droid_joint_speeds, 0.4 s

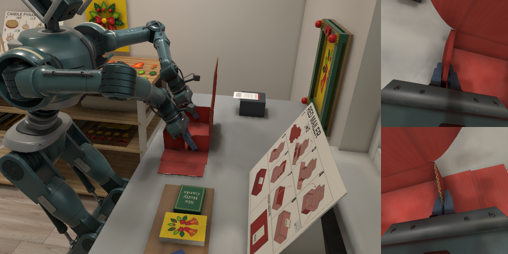R joints 99 12 -120 101 -125 63 -76, 510 -14 805, 57 1 -82, 2 -100 0, 2. L joints 97 55 -117 122 46 -61 86, 481 221 818, 55 1 -84, 4 -100 2, 14. Torso joints 309. Base. Camera 667 -1045 1408, -14 88 -45, 99 17 2

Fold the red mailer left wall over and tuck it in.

[0.00, 0.00, 0.00, 0.00, 0.00, 0.00, 0.00, 1.00, 0.01, 0.01, 0.02, 0.02, 0.01, -0.03, 0.01, 0.96, 0.000, 0.000, 0.000, 0.000]
